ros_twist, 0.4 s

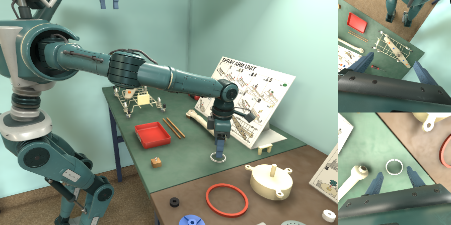R 405 -638 43, 0 0 -100, -75 -67 0, 65. L 351 -27 493, 0 2 -100, -1 100 2, 110. Base. Camera -128 -1009 466, 58 70 -42, 77 -64 0

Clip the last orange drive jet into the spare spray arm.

right_twist: {linear: {x: 0.005, y: 0.000, z: -0.064}, angular: {x: -0.01, y: -0.02, z: 0.00}}
right_gripper: {position: 0.065}
left_twist: {linear: {x: 0.000, y: 0.000, z: 0.000}, angular: {x: 0.00, y: 0.00, z: 0.00}}
left_gripper: {position: 0.110}
cmd_vel: {linear: {x: 0.000, y: 0.000}, angular: {z: 0.000}}
